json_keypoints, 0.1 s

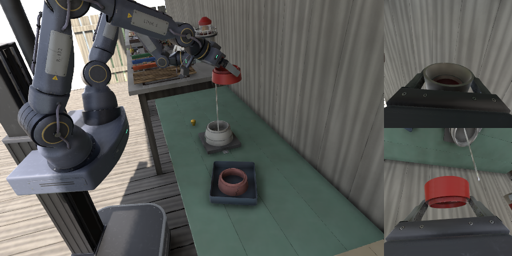R 599 74 377, 64 37 -67, -50 86 0, 103. L 554 357 356, 100 -8 1, 8 100 0, 96. Base. Camera 504 -783 661, -5 85 -52, 99 0 -10
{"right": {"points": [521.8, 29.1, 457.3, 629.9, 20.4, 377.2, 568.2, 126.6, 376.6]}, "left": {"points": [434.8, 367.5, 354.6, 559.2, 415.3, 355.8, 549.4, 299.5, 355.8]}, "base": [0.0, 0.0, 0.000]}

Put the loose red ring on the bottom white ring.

{"right": {"points": [501.9, 75.1, 457.9, 609.5, 75.4, 378.4, 544.1, 173.7, 377.9]}, "left": {"points": [434.7, 367.9, 354.8, 558.8, 410.6, 356.4, 549.8, 304.8, 356.3]}}
